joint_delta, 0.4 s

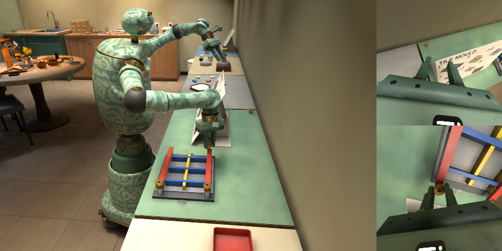R joints 77 87 -76 109 -124 98 65, 403 -469 79, 1 1 -100, -95 -30 -1, 25. L joints 121 35 -89 103 -110 75 10, 556 49 333, 47 -43 -77, -67 -74 0, 40. Torso joints 281. Base. Camera 220 -1408 652, 9 89 -45, 99 -11 -2

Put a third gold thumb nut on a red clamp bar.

R491492495495496489509490 B500500500
